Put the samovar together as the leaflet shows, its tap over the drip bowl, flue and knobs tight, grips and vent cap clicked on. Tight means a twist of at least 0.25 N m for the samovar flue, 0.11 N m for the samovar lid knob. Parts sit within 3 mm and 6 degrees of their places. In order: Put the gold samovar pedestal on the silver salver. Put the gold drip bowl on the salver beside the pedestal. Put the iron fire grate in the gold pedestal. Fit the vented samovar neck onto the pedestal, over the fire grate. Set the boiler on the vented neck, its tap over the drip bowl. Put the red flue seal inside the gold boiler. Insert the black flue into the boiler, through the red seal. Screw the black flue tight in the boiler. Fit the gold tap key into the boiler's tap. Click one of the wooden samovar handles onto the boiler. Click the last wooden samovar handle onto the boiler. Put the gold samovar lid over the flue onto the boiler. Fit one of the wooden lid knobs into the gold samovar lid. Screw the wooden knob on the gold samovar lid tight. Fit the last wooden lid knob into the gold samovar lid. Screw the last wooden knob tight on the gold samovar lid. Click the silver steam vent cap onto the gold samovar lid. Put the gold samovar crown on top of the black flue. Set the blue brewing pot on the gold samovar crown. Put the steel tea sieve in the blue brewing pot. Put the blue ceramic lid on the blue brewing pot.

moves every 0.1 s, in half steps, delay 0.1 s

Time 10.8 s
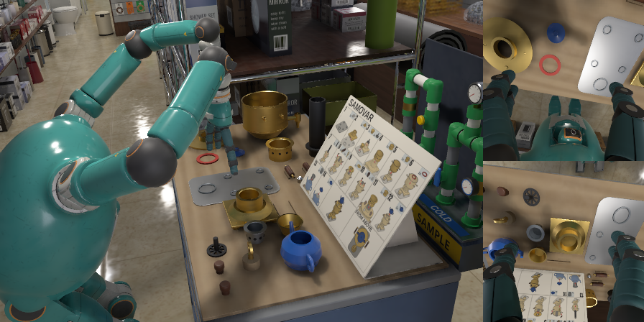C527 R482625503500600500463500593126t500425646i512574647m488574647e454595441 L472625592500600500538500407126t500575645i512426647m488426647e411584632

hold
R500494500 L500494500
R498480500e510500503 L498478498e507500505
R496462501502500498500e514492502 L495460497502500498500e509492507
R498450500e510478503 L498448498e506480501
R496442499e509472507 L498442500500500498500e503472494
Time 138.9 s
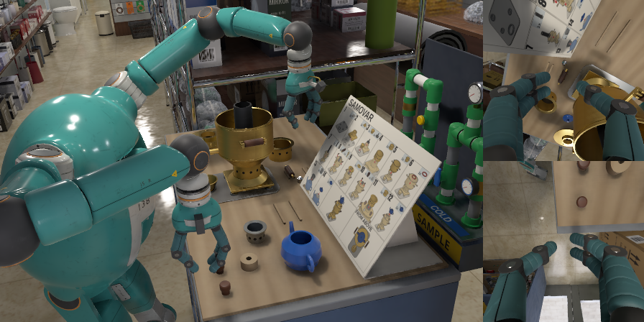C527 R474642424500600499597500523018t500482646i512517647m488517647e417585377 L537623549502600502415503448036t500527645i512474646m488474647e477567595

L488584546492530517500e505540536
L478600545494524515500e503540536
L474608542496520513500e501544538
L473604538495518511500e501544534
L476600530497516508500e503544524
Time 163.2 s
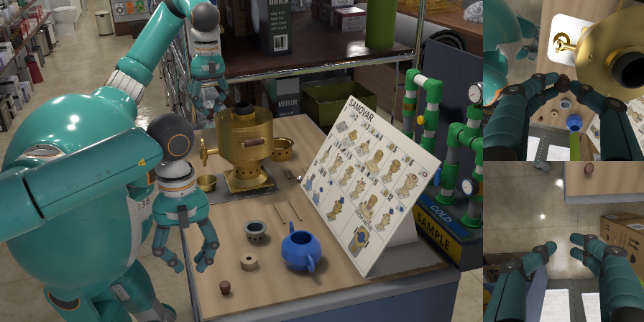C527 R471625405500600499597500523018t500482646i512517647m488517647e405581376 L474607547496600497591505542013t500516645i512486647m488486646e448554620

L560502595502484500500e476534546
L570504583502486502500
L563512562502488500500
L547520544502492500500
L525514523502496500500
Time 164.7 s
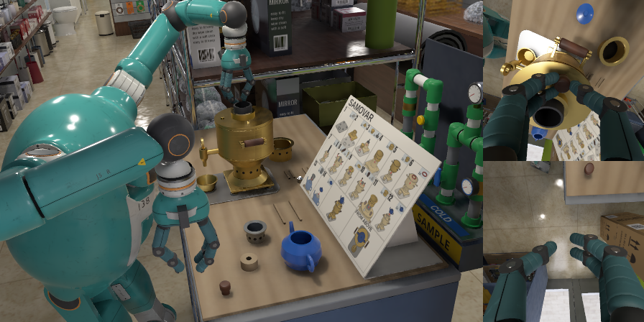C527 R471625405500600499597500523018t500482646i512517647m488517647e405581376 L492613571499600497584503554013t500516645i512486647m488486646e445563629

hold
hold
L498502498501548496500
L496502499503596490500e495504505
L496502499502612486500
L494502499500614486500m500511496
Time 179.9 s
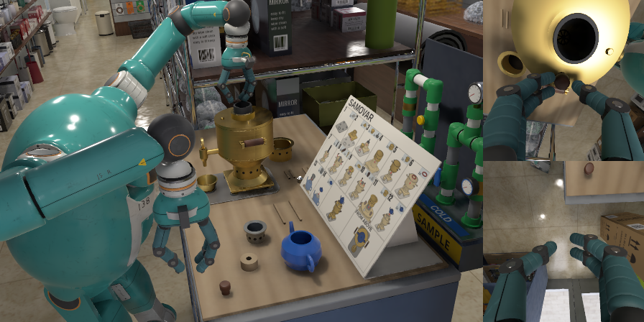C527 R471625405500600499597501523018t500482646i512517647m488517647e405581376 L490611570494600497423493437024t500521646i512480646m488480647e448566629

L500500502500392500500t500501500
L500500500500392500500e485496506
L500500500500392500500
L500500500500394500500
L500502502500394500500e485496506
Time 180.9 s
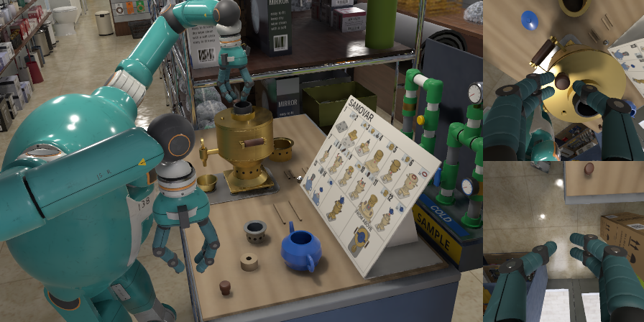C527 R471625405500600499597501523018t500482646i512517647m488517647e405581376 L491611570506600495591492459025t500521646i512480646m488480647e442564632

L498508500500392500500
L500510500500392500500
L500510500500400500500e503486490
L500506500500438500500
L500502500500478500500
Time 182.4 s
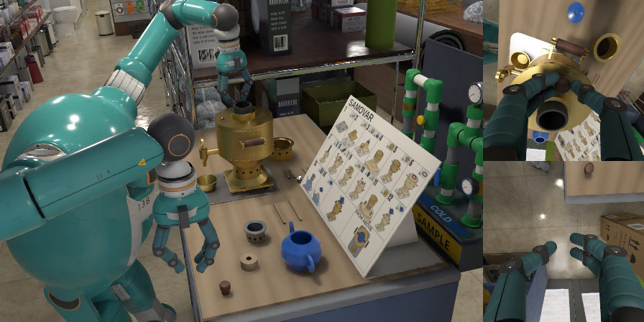C527 R471625405500600499597500523018t500482646i512517647m488517647e405581376 L491613571507600502588492547016t500518646i512486647m488483647e443562630

L500500500500552500500t500486495i500507497m500510497
L500500500500590500500i500507497
L500500500500608500500e495510509
L500500498500610500500t500487495i500508497m500510496
L500500498500610500500t500486494i500509497m500512496
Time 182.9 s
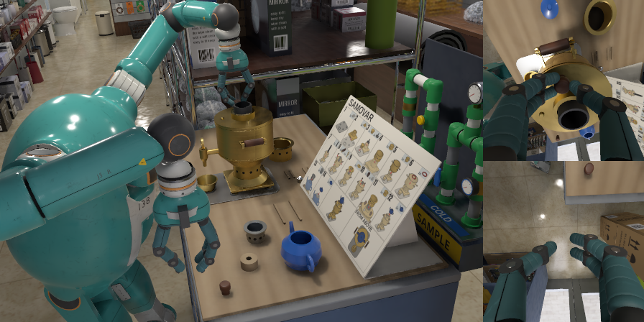C527 R471625405500600499597500523018t500482646i512517647m488517647e405581376 L491613570507600496595492471014t500516646i512487646m488484647e442564632

L500500498500612500500t500484493i500510496m500513495
L500500498500612500500e502504502
L500500498500610500500i500510496
L498500498500610500500
L498500500500612500500
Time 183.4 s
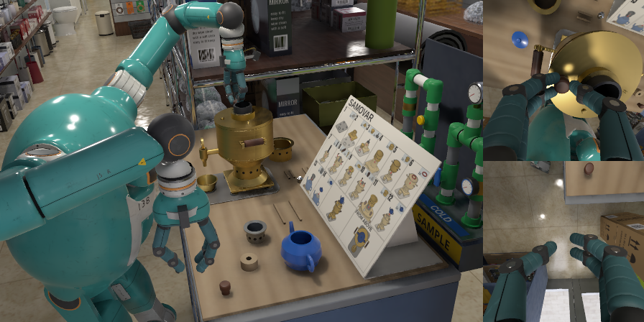C527 R471625405500600499597500523018t500482646i512517647m488517647e405581376 L491613570501600493523493403013t500516645i512487646m488484647e444566632

L498500500500612500500e509500495
L500500498500610500500
L500500500500610500500
L500500500500612500500
L500500500500612500500e511498492
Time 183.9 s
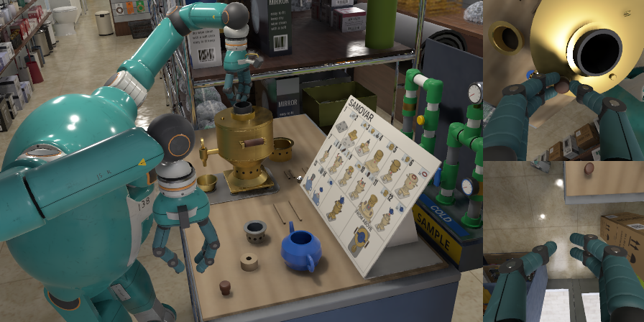C527 R471625405500600499597500523018t500482646i512517647m488517647e405581376 L491613570494600496427493432013t500516645i512487646m488484647e448567630

L498500500500610500500
L498500500500610500500
L500500500500604500500
L500500500500566500500e503498495
hold
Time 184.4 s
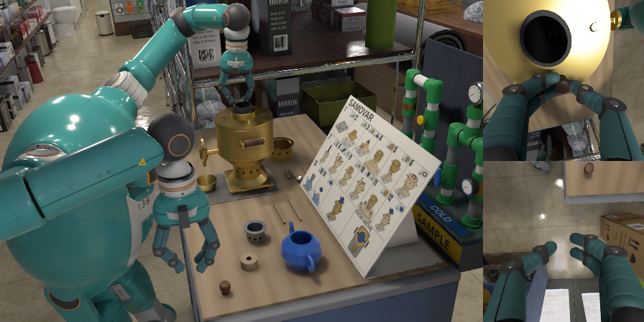C527 R471625405500600499597501523018t500482646i512517647m488517647e405581376 L490613570494600503401494515013t500516645i512487646m488484647e451567628

hold
hold
L500500500500496500500t500488495i500508497m500510496
L500500502500492500500t500496499i500503499m500503499
L500500502500490500500t500501500i500499500m500499500
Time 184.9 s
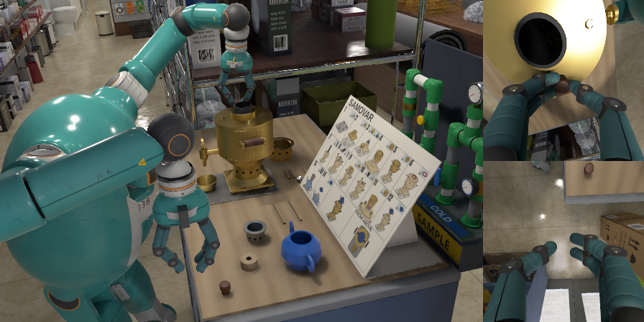C527 R471625405500600499597500523018t500482646i512517647m488517647e405581376 L490613570494600503401494513014t500516645i512487646m488484647e451567628

L500498500500490502500t500502500i500498500m500498500
L500496500500492502500t500503500i500497500m500497500
L500494502500484500500t500504500i500496500m500497500
L500490500500450498500
L500490500500412500500
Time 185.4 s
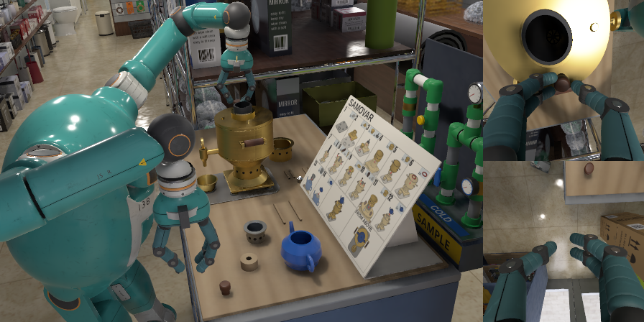C527 R471625405500600499597501523018t500482646i512517647m488517647e405581376 L490612570493600501401493492023t500521646i512483646m488480647e450567628

L500494500498396500500i500498500e487496506
L502498500500394500500i500498500
L500498502500392500500
L500502502500392500500e483498508
L500500500500392500500
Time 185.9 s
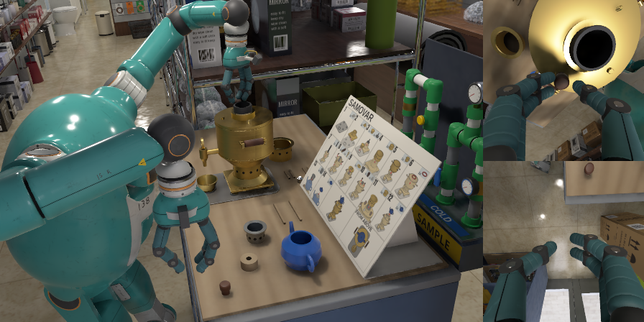C527 R471625405500600499597501523018t500482646i512517647m488517647e405581376 L491611570495600494454493412025t500521646i512480646m488479647e447566630

L500498500500392500500
L500500502500392500500
L500502500500392500500e486494504
L500500500500392500500
L500498500500394500500
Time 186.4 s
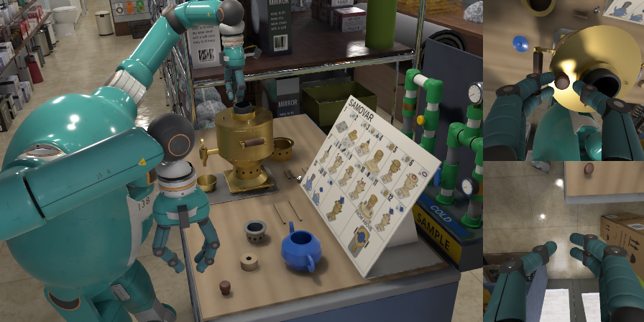C527 R471625405500600499597500523018t500482646i512517647m488517647e405581376 L491611570503600493551492414025t500521646i512480646m488479647e443565632

L500500500500394500500
L500500502500392500500e494490497
L500504502500392500500
L498508500500392500500
L498510500500392500500
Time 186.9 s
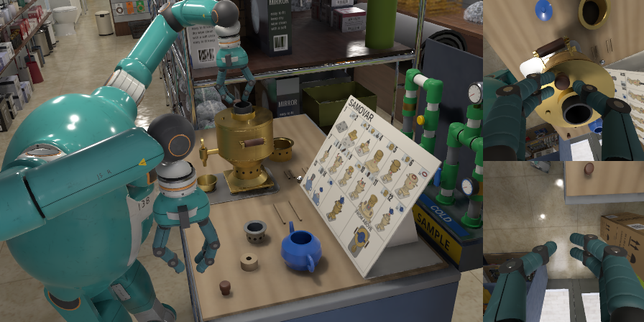C527 R471625405500600499597501523018t500482646i512517647m488517647e405581376 L491612571508600498600492498025t500521646i512480646m488479647e442564631

L500510500500400500500e503486490
L500506498500438500500
L500502498500478500500
hold
hold
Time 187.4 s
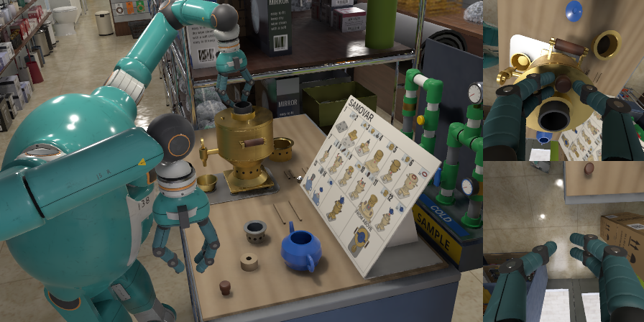C527 R471625404500600499597500523018t500482646i512517647m488517647e405581376 L491613571508600502589492545025t500521646i512480646m488479647e443562630

L500500502500496500500t500495500i500504501m500505500
L500498500500492500500t500494500m500506500
L500498500500492500500t500494500i500505500m500506500
L500500500500492500500t500499500i500506500m500506500
L500500500500498500500i500506499m500501499
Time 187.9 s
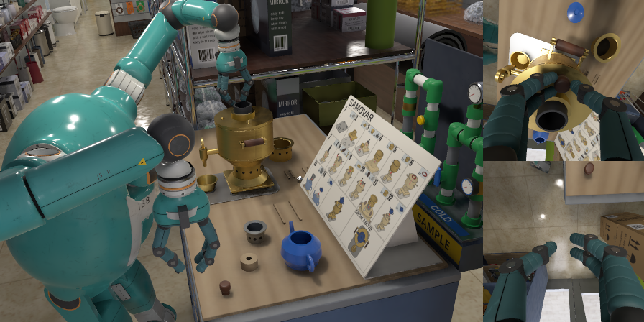C527 R471625405500600499597500523018t500482646i512517647m488517647e405581376 L491613571507600502586492550017t500517646i512484647m488484648e443562630

L500500500500506500500t500495498i500503499m500504498
L500500500500510500500t500487495i500506497m500508497
L500500500500516500500t500485494i500507497m500510497
L500500500500552500500i500508497
L500500500500590500500
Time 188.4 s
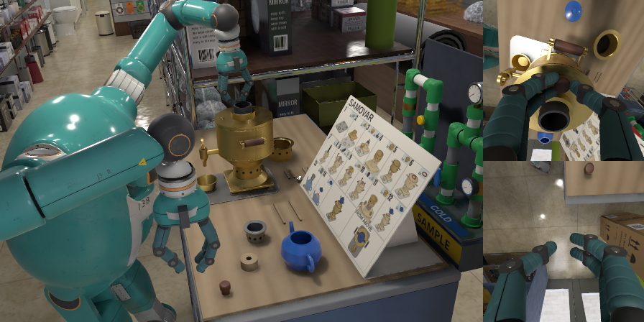C527 R471625405500600499597500523018t500482646i512517647m488517647e405581376 L491613571508600500597492522014t500516646i512486647m488485647e443563630

L500500500500606500500e497510506
L500500500500610500500
L500500500500612500500t500486494i500509496m500511496
L500500500500612500500t500484494i500511496m500512496
L500500500500610500500t500483493i500511495m500513495e502504502
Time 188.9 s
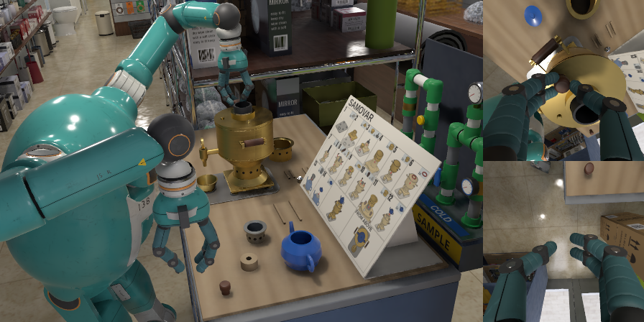C527 R471625405500600499597500523018t500482646i512517647m488517647e405581376 L491613570504600494575493435013t500516646i512486646m488485647e443566632

L500500500500610500500
L500500500500612500500
L500500500500612500500e510502497
L500500500500610498500
L500500500500610500500
